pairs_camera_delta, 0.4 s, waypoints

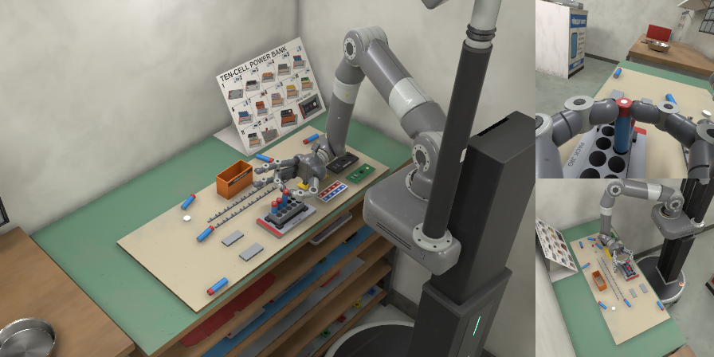R 53 40 1785, -58 54 -61, -81 -47 34, 10, tips 0 -18 157, 30 97 176, 0 15 160, -30 99 175. Base. Camera 1278, 0 -77 -63

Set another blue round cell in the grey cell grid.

position x=-3 y=+3 z=+6 rotation rx=-3.4 ry=+2.4 rz=-3.0 grip=-10 thumb thumb_x=+0 thumb_y=+9 thumb_z=-5 index index_x=+0 index_y=+0 index_z=+0 middle middle_x=+0 middle_y=-14 middle_z=-8 ring ring_x=+0 ring_y=+0 ring_z=+0 | base forward=+0 left=+0 turn_left=+0.0
